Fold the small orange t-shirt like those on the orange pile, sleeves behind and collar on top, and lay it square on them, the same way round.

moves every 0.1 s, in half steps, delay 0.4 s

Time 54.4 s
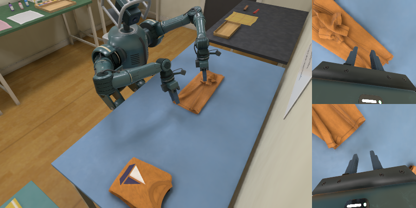C545 R527685449533592477536465413036e447630420 L574682494519597487490489401037e564619576

R490502511510522498500 L501502489498468507500
R491504513510522498500 L501502489498466507497
R491504513507520496500 L501502489498466507500
R491504513507520496500 L501502489496466507500
R493504512508520498500 L499504488496466507500e494496483
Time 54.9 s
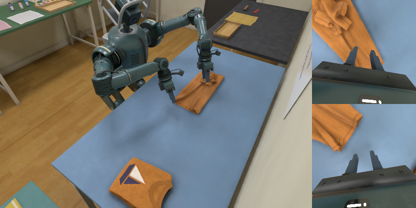C545 R524685452532592478515472405036e446631420 L576682491516598489522485404037e564620573

R493504512508518498503 L499504488497468505500
R495504512507518496500 L499502488497468505500
R495504512505518497500 L499502486498466507500
R495504512505516497500e505492505 L499504486498466507500
R495504512505516497500 L497504486499468504500
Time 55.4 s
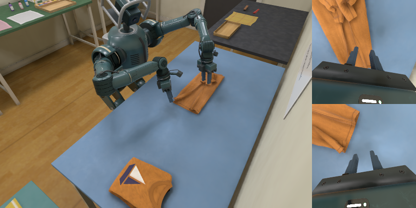C545 R522686455530593479495479402037e447631420 L576683488513599491553485416034e563620568

R497504511505514497500 L497502486499468504500
R497504511506514499500 L497504486497466505500
R499504511506514499500 L497504486497466505500
R499504511503514497500 L497504486499466504500
R499504511503512497500 L494504485499468504500
